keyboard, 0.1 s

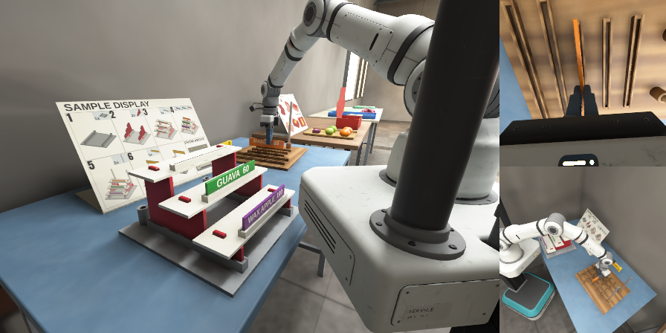R 90 225 1009, 0 100 0, 43 0 90, 4. Base. Camera 1100, 0 32 95, 100 -1 0

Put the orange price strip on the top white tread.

> a1 r1 s1 x4
